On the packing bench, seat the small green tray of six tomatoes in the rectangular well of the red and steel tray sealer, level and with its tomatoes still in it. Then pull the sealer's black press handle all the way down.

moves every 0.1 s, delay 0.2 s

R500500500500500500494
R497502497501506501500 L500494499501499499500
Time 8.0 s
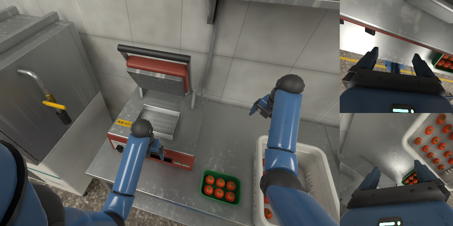C549 R597657369503599514557510419094e573628290 L477692346507600505599494485094e453657269

R494506492502515504484 L499486499503497496493
R489511486502526507500 L499477500506494494500
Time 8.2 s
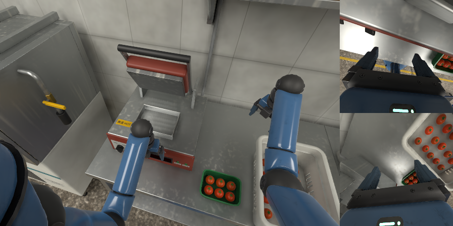C549 R596657369502599514554511417094e573629289 L477691346507600506599494486094e453657269

R484514480503536510481 L499468503507490492489
R480518476502543513500 L499460509509487490500
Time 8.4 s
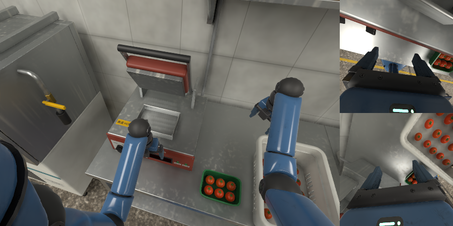C549 R594660366500599515537514408078e572632286 L476687346511599510599490489087e452657267

R479520474501547515488 L499455514510484489495
R479520473499549516500 L499453518510482489500
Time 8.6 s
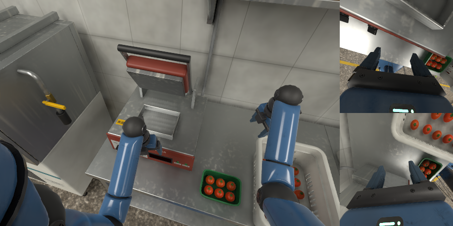C549 R591663362497598518514518403066e571635283 L476681347516598516599485496082e452657267

R479521473497550517488 L500453521509481488496
R479521473496549518500 L499453523508481487500
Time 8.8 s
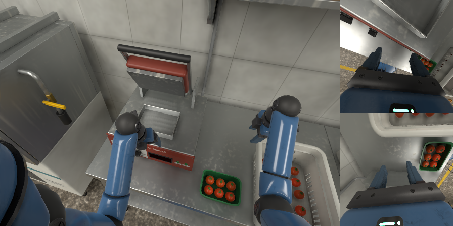C549 R586667356493598520476518405054e569640277 L476670351521594526597476507077e452657268

R479520473494549518489 L498453523508482487495
R479519472492549518500 L498453522509483487500
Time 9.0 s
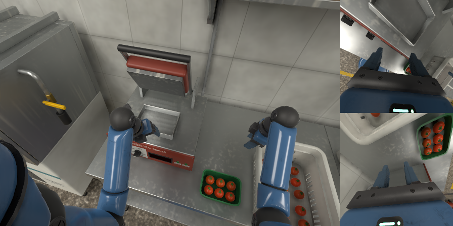C549 R582672350488597521441510420041e567645270 L476660355526590535592466519073e452657271

R479519472491548519493 L498452521508483486497
R479519471489547519500 L498452520508484485500
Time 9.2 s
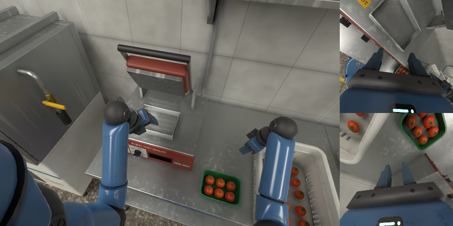C549 R576677343482596523411493455030e564651259 L475647361530583547583453531068e452655278

R479518472487547519500 L497452519508486485500
R479518472485547519500 L497451519507487484500
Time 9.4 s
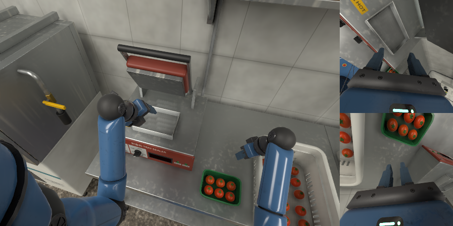C549 R571681337476594523403478490023e562653252 L475636366532577555573442537065e452654284

R479518472484546518500 L498450518507488484500
R479518473483546518500 L497451517507490484500
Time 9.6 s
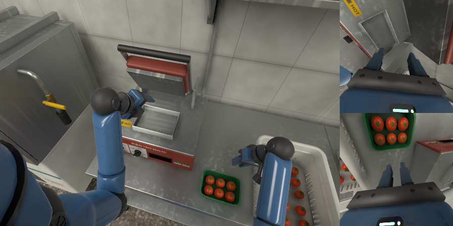C549 R566685330470593522410465527023e559655245 L474625370535569563561432541065e451652290

R479518473481545518500 L497451516506491484500
R480517472479544518500 L497450515505491484500
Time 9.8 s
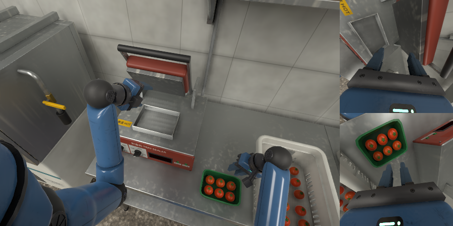C549 R562689324466591522431460560023e557657238 L474615374538562569549423541065e450649296

R480516472478544518500 L497451514505492484500
R482515474479541516500 L497457513505493485500
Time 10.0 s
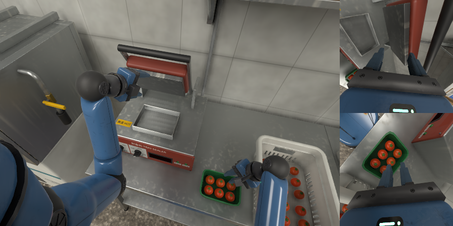C549 R558692320461590521453462579023e556657236 L473606376540556573539418541065e450647299

R484514477480536514500 L497463512503495487500
R487511482483528511500 L498471509502496491500
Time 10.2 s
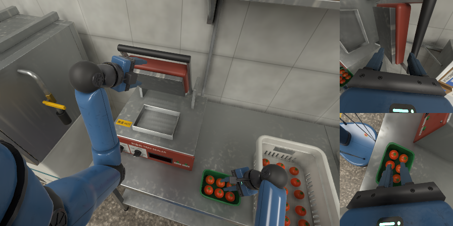C549 R554696314456588519486472595023e554658229 L472596379541548577527413540065e449643306

R491507488488519508500 L499481506501497494500
R495504493493511505500 L500489503501499496500
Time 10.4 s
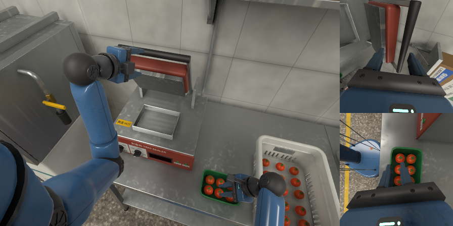C549 R551699309452586518513486598023e552658224 L472588382543543579517410540065e448640311

R499501497497505502500
R500500499 L500499501
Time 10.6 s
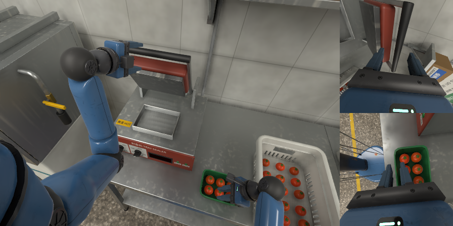C549 R549700307450585518527496596023e551658221 L472585383543541581513409539065e447638314

hold
hold
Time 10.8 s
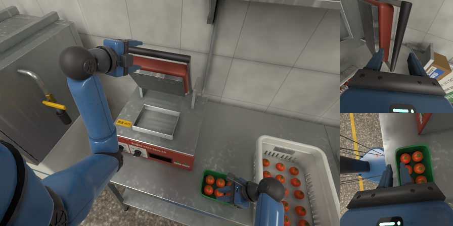C549 R549700306450585518528496596023e551658221 L472584383543540581512409539065e447638314

R500501500500500500500
R500509500
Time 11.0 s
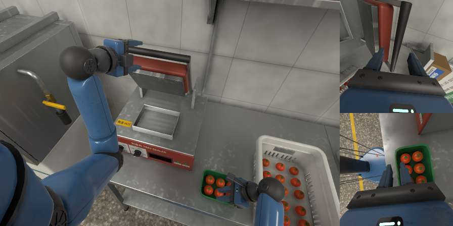C549 R549700306450585518528496596023e551658221 L472584383543540581512409539065e447637314

R500518499500501500500
R499522499
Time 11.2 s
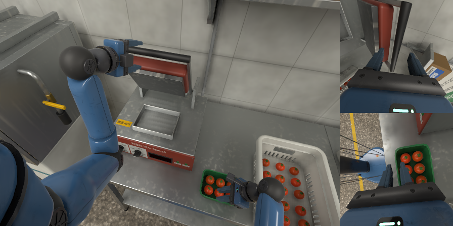C549 R549702306450585518528497596023e551658221 L472584383543540581512409539065e447638314

R499523499
R499522499
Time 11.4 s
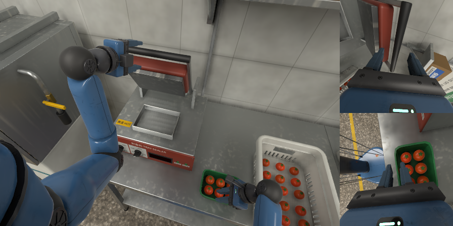C549 R549706306450585518529497596023e551658221 L472584383543540581512409539065e447638314

R500519500500501500500
R500517501
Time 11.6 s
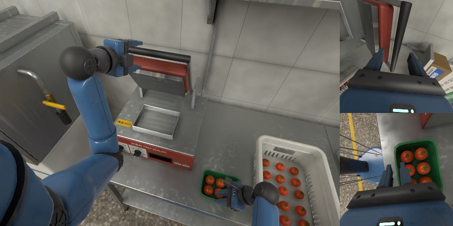C549 R548712306450585518529497596023e551658220 L472584383543540581512409539065e447638314

R500514501
R500508500
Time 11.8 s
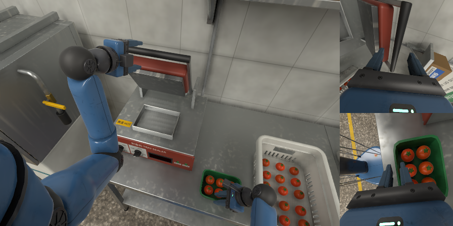C549 R549716306450585518529497595023e551658221 L472584383543540581512409539065e447638314

hold
hold
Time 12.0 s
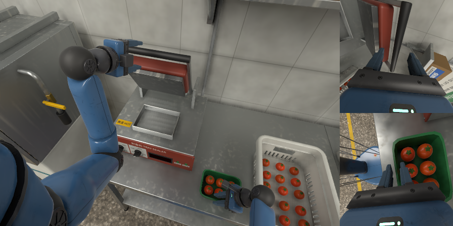C549 R549718306450585518529497595023e551658221 L472584383543540581512409539065e447638314

R500500500500500500477
hold
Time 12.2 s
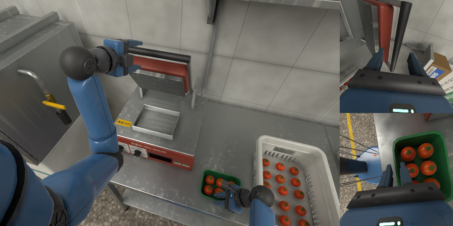C549 R549718306450585518530497595023e551658221 L472584383543540581512409539065e447638314

hold
hold
hold
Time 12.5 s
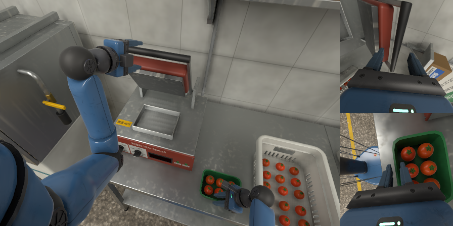C549 R548718306450585518529497595023e551658221 L472584383543540581513409539065e447638314

hold
R500498500
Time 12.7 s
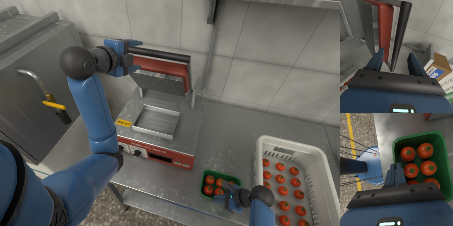C549 R549718306450585518530497595003e551658221 L472584383543540581512409539065e447638314

R499491500
R498483501
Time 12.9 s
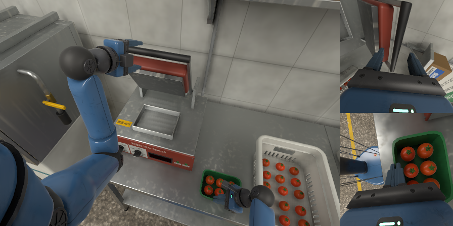C549 R548718306450585518530497595003e551658221 L472584383543540581512409539065e447638314

R498478501 L499499499
R497475500
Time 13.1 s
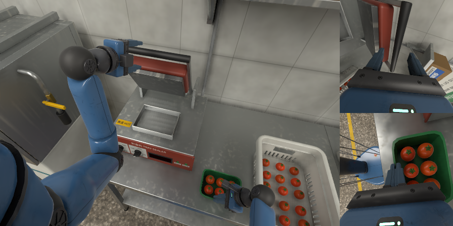C549 R548716306450585518530497595003e551658221 L472584383543540581513409539065e447638314

R497479500
R498485500
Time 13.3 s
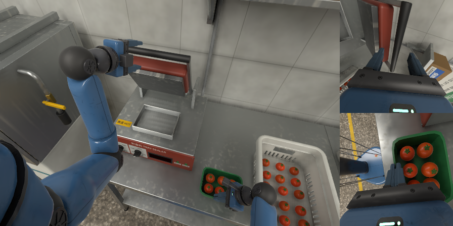C549 R548711307450585518530497595003e551658220 L472584383543540581513409539065e447637314

R500492500
hold
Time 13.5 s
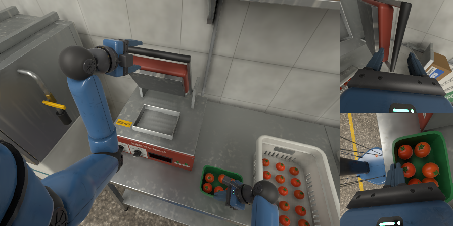C549 R547707307450585518530497595003e551658220 L472584383543540581512409539065e447637314

R500499500
hold
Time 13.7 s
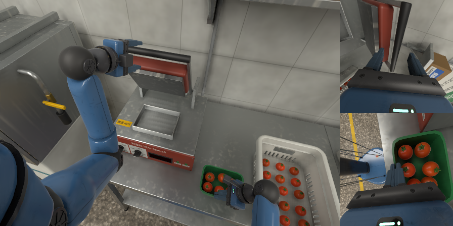C549 R547706307450585518530497595003e551658220 L472584383543540581512409539065e447637314

R500499500
hold
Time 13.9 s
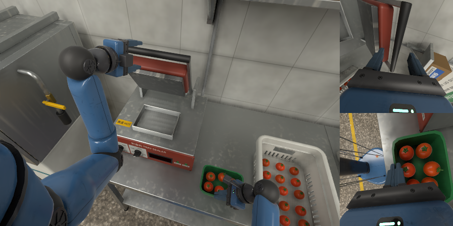C549 R547705307450585518530497595003e551658220 L472584383543540581513409539065e447637314

R500494502
R500485505
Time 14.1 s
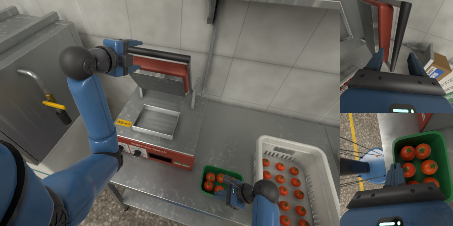C549 R547706307450585518529497596003e551658220 L472584383543540581513409539065e447637314

R500475508
R500467510
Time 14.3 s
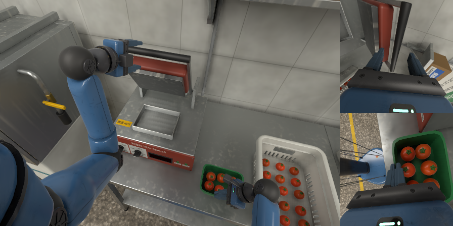C549 R547704307450585518530497595003e551658221 L472584383543540581513409539065e447637314

R498460514
R496455517
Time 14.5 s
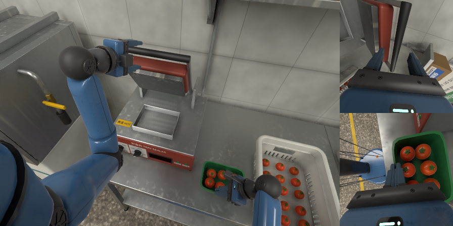C549 R547696310450585518530497595003e552658224 L472584383543540581513409539065e447637314

R493454521
R488456524
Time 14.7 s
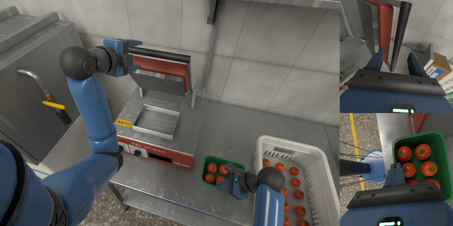C549 R546689313450585518530497595003e553658226 L472584383543540581513409539065e447637314

R481462529
R474468533
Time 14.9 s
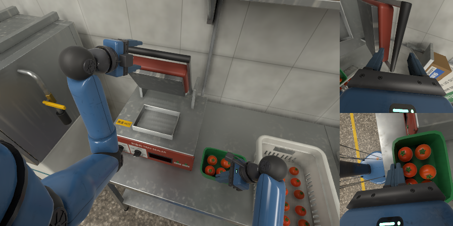C549 R545679317450585518530497595003e555657233 L472584383543540581513409539065e447637314

R469476535
R464484536
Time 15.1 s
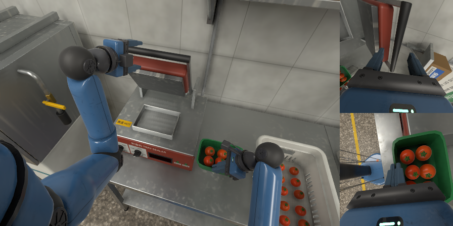C549 R538670326450585518530497596003e556656245 L472584383543540581513409539065e447637314

R462491537
R461496536
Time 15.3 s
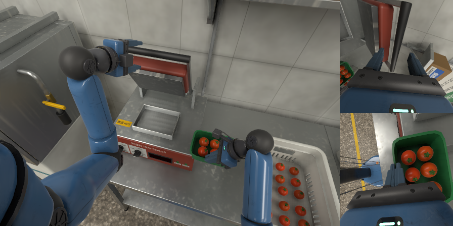C549 R530666334450585517529498596003e555653253 L472584383543540581513409539065e447637314

R460498536
R460498536
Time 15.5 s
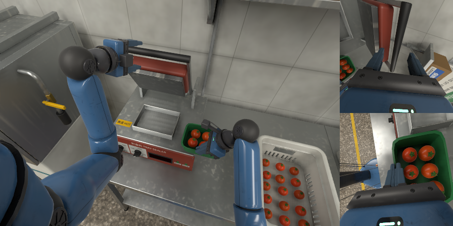C549 R522665342450585517529498596003e552651260 L472584383543540581513409539065e447637314

R461498536
R461499536
